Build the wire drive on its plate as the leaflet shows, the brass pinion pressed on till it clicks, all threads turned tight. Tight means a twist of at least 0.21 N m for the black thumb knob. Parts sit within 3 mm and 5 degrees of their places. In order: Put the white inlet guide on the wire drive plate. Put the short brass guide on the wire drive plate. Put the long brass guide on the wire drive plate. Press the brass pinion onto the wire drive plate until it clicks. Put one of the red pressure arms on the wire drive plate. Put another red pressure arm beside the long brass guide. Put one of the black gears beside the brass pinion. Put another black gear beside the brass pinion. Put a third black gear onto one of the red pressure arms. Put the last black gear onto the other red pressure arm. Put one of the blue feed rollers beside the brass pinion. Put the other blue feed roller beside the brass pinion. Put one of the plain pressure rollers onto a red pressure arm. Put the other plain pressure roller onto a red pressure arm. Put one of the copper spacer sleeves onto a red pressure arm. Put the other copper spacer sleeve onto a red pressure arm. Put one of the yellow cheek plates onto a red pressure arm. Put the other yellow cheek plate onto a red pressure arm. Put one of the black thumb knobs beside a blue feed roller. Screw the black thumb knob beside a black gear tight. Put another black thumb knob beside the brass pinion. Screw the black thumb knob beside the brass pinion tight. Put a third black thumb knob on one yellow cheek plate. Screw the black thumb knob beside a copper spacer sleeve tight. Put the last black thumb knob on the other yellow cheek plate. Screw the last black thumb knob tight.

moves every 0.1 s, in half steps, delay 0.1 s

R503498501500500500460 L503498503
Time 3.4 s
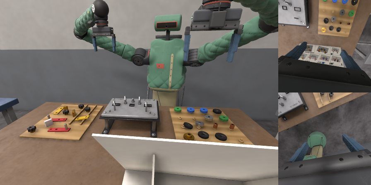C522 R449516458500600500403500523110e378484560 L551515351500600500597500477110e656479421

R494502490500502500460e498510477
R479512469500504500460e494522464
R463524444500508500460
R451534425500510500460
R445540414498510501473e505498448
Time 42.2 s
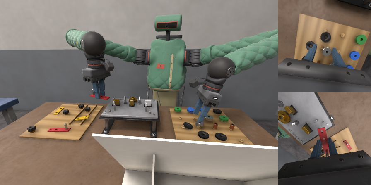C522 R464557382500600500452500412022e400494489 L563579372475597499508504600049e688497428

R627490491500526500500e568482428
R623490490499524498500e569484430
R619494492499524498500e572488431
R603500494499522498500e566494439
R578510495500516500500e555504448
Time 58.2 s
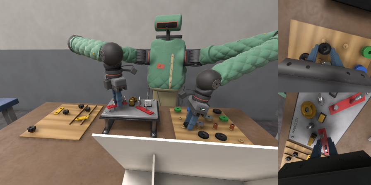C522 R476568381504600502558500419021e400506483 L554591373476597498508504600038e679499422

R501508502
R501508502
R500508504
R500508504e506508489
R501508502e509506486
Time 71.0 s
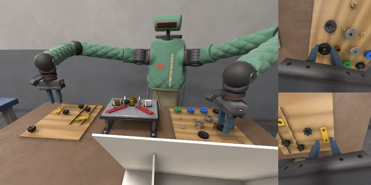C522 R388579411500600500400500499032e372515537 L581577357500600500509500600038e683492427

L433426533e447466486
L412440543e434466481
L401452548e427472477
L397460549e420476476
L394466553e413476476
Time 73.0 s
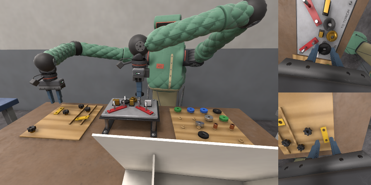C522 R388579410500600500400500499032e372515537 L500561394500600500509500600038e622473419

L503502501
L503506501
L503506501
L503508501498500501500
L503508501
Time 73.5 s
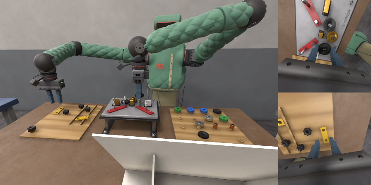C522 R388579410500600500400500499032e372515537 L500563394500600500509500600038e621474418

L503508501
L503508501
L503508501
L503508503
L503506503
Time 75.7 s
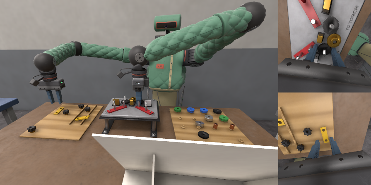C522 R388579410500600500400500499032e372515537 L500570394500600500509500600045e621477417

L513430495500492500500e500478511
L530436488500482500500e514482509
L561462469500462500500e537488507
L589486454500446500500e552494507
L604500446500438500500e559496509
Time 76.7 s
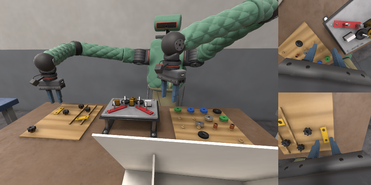C522 R388579410500600500400500499032e372515537 L534559376500600500439500579049e647468425

L601532450500438500500e562558484
L597542451500438500500e561570480
L587552455500438500500e550572480
L568556467499446498500e535570480
L540552482499460498500e512552480
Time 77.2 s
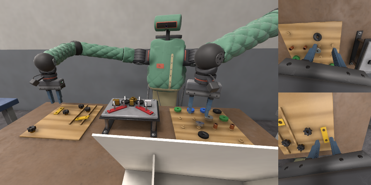C522 R388579410500600500400500499032e372515537 L562572360499600500403499525049e669484423

L519538493500474500500
L508520499500488500500
hold
hold
hold
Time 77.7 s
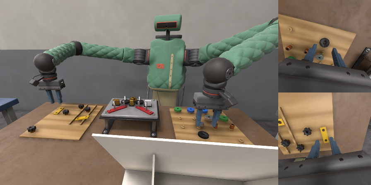C522 R388579410500600500400500499032e372515537 L566579359500600500400500509049e670487422

L503512501
L501530502
L501544504
L503548503498498501500
L503538501
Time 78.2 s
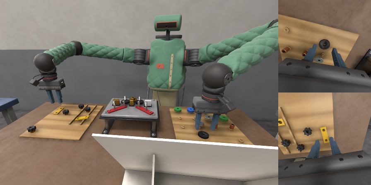C522 R388579410500600500400500499032e372515537 L565585359500600500400500509049e670490421

L503524501
L503512501
hold
hold
L503498501500500500460
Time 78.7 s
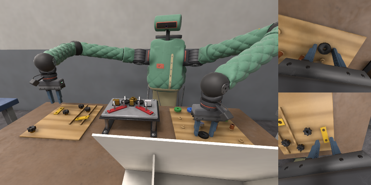C522 R388579410500600500400500499032e372515537 L566592359500600500400500509049e669493420

L503498501500500500460
L503498501500500500460
L503496501500500500490
L503496503500500500490
L501496504500502500490
hold
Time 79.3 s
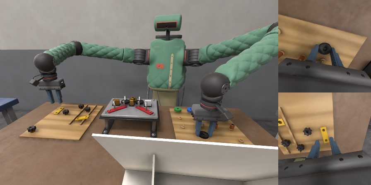C522 R388579410500600500400500499032e372515537 L566592359500600500400500509038e669493420

hold
L503498501
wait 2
L503470501e487490499
L503442501
L497420503
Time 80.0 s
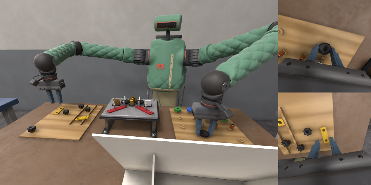C522 R388579410500600500400500499032e372515537 L566586359500600500400500509038e669490421

L488412507
L461414515
L430428523e438468490
L405440531e416468484
L394450536e409476482
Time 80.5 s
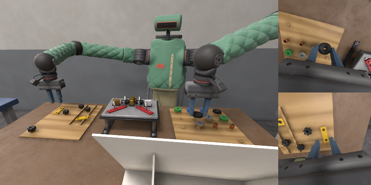C522 R388579410500600500400500499032e372515537 L554568362500600500400500509038e664482422

L391460539e404486480
L392466538e403488482
L391472539e396492483
L390478537e393496484
L384482539
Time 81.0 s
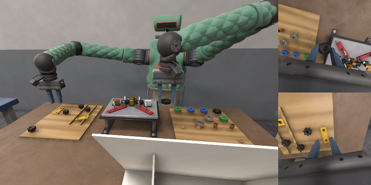C522 R388579410500600500400500499032e372515537 L521558373500600500400500509038e636474419

L386484538
L387488540
L389490540
L396496537e388514499
L409506531
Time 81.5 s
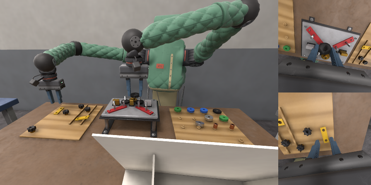C522 R388579410500600500400500499032e372515537 L492556382500600500400500509038e615473419

L446524521
L480536510
L502522499
L504506500
hold
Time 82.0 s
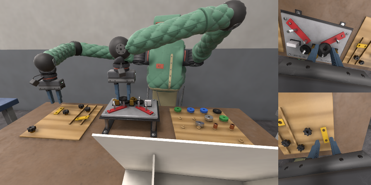C522 R388579410500600500400500499032e372514536 L482563385500600500400500509038e602476419

hold
hold
L503502501
L503506503
L503508503
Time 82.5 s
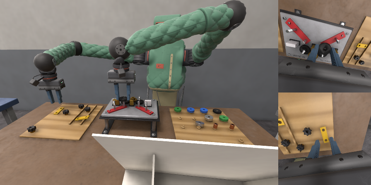C522 R388579410500600500400500499032e372515537 L482564386500600500400500509038e602476418

L503506503
L501506504
L501508504
L503508501
L503508501
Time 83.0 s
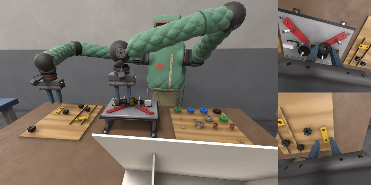C522 R388579410500600500400500499032e372515537 L482567386500600500400500509038e601478418

L503508501
L503508503
L503506503
L503506501
L503508501
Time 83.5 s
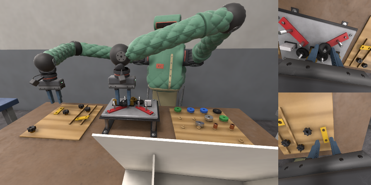C522 R388579410500600500400500499032e372515537 L482569386500600500400500509038e601479417

L503510501
L503510501
hold
L503498501
hold
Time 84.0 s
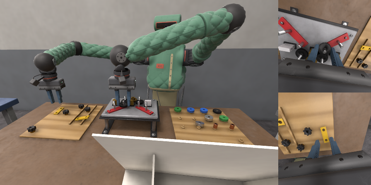C522 R388579410500600500400500499032e372515536 L482570386500600500400500509038e601480417

hold
hold
hold
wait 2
L503496503490500502500
L503494501477500502500
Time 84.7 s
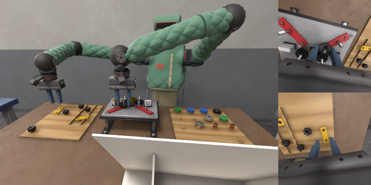C522 R388579410500600500400500499032e372515537 L482570386500600499400500509038e601478418

L503496501482500503500
L501500502492500501500
L503504501
L503504501
L503502501
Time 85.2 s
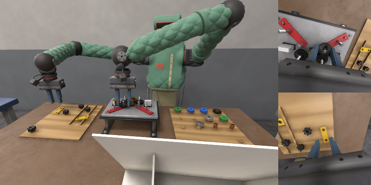C522 R388579410500600500400500499032e372515536 L482571386499599488400500509038e601475419

hold
hold
hold
L503498501500500500510
L503498501500500500507
hold
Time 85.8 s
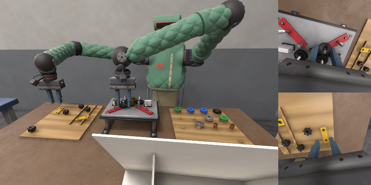C522 R388579410500600500400500499032e372515536 L482571386499599488400500509040e601475419

hold
L503488503
L503462503
L508438503500498500504
L521430505
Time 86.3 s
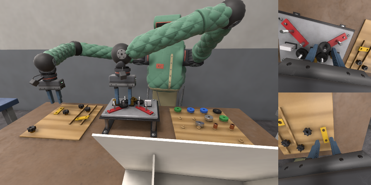C522 R388579410500600500400500499032e372515537 L482565386499599488400500509045e602472420

L543440507501500502500
L577466510
L602486514502500499500e577490500
L618496516504500499500e589494502
L623498518504500499500e598500504
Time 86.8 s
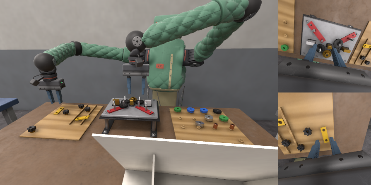C522 R388579410500600500400500499032e372514536 L500557388499599489400500509049e618467422

L626502519504500500500e601508505
L628504520506500500500e604510508
L626508519
L628508518504500499500
L625510517504500499500
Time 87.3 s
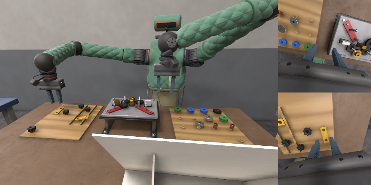C522 R388579410500600500400500499032e372515537 L534558393498600493400499509049e649466427

L625512517504500499500e599524523
L628514518504500499500e602526529
L626516519504500499500e600532531
L626520519504500499500e600538536
L625524517506500498500e599544538
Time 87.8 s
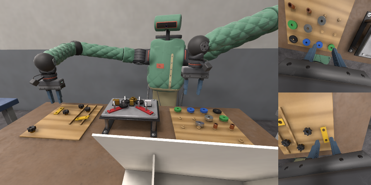C522 R388579410500600500400500499032e372515537 L567563397499600495400499509049e681472436

L621528517e593548541
L614534517504500499500e592564537
L605540516e595600527
L589546512504500499500e578610517
L561550508e544578508
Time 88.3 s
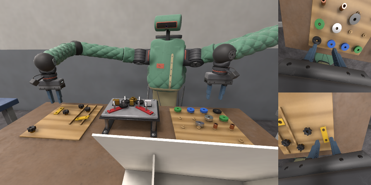C522 R388579411500600500400500499032e372515536 L599574402499600499400499509049e714495450

L533540506e515536500
L510518503
hold
L501498502
hold
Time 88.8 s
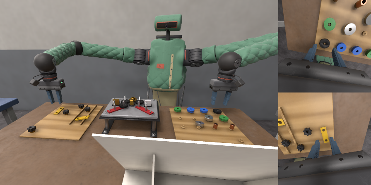C522 R388579410500600500400500499032e372515536 L603579402500600500400500509049e717500451

L503506501
L503528501e495528483
L501546502e495546476
L503548501
L503534501
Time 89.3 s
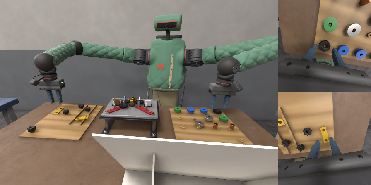C522 R388579410500600500400500499032e372515536 L603588402500600500400500509049e718506449

L501516504
hold
hold
L503498501500500500460
L502498499500500500460
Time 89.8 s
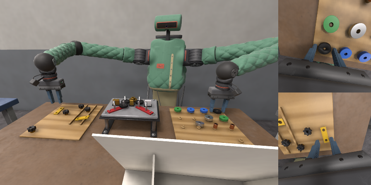C522 R388579410500600500400500499032e372515536 L603590402500600500400500509049e718507448

L502498499500500500460
L503498501500500500460
hold
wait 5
L501470502
L499442503
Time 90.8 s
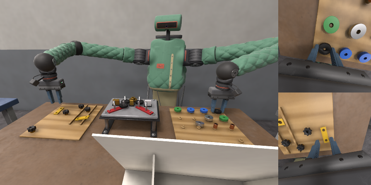C522 R388579410500600500400500499032e372515536 L603590402500600500400500509038e718507448

L491422499e486470497
L475418497e473458487
L445424492
L415436486
L394450482e400448432
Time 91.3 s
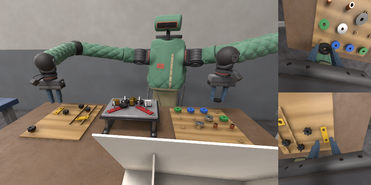C522 R388579411500600500400500499032e372515537 L596572401500600500400500509038e713499447

L387458480e389450432
L385464481e388460434
L386470483e385468438
L383474482e380472442
L383478482e378480447
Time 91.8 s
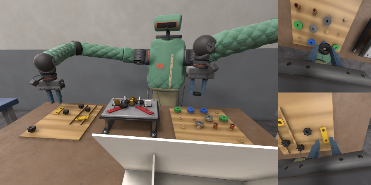C522 R388579410500600500400500499032e372515536 L566561395501600500400501509038e686485431

L380482479e374486448
L382484480e375492455
L383486482e377496460
L383490482e374502464
L385492481e374508468
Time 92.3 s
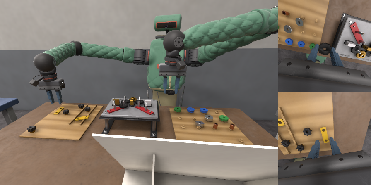C522 R388579410500600500400500499032e372515537 L529557389501600500400501509038e648480418

L387494480e376514474
L394500482e382518478
L408506485e392522482
L445522492
L479534495
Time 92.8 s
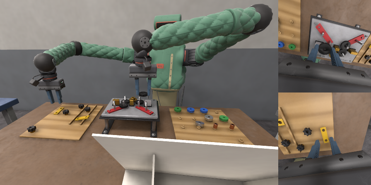C522 R388579410500600500400500499032e372514537 L502557385501600500400501509038e625481415

L501524497
hold
hold
hold
hold
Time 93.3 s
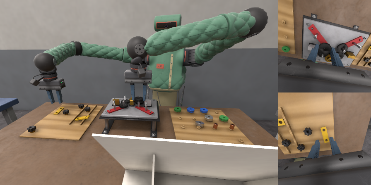C522 R388579410500600500400500499032e372515537 L500563384500600500400500509038e621484413

L503502501
L503506503
L503508503
L503508503
L503508501
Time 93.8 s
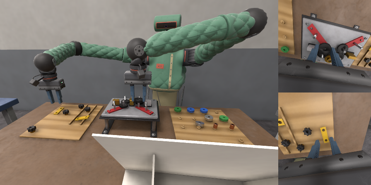C522 R388579410500600500400500499032e372515537 L499565384500600500400500509038e621485413

L503508501
L503508503
L503506503
L503506501
L501508502
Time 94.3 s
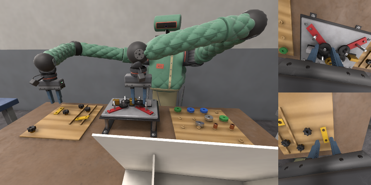C522 R388579410500600500400500499032e372515537 L500568384500600500400500509038e621486412

L501508502
L503508503
L503508503
L503508501
L503504501
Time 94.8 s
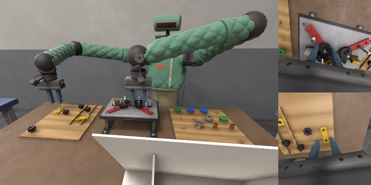C522 R388579410500600500400500499032e372515537 L500571384500600500400500509038e621488412

hold
hold
L503498501500500500510
L503498501500500500507
hold
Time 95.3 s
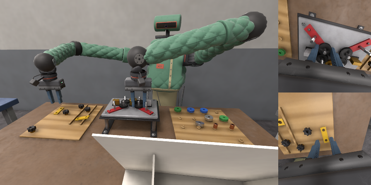C522 R388579410500600500400500499032e372515537 L500571384500600500400500509047e621488412

hold
L503492503
L503470503
L503446503500500500503
L509430505500504500500
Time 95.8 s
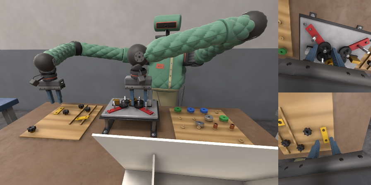C522 R388579410500600500400500499032e372515537 L500566384500600500400500509045e621485413

L524432508500514500500e512482508
L558456516500534500500e545494504
L590482527500550500500e575510500
L609498532500560500500e597524501
L612504533500564500500e598530502
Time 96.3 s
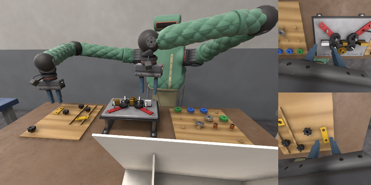C522 R388579410500600500400500499032e372515536 L516557389500600499409501542048e640483415

L613510535502566499500e601536505
L609516537502564499500e596538509
L608522535502564499500e596542514
L608524535502564499500e595544518
L610532534500566500500e597548522
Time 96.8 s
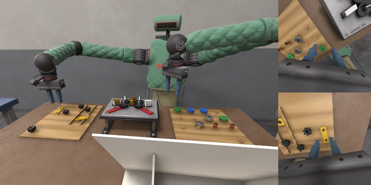C522 R388579410500600500400500499032e372515537 L546562398500600500450500587048e670491421

L605540532500564500500e591552524
L593552530502562499500e577554521
L577560526502558499500
L550554517500546500500
L524544508500530500500
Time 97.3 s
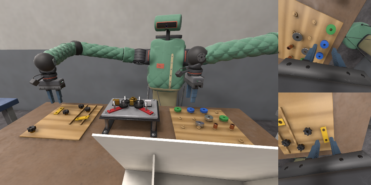C522 R388579410500600500400500499032e372515537 L567575405499600500499500600048e690502427

L510522503499514498500
hold
L501496502500500500500
hold
L503502501
L504522500
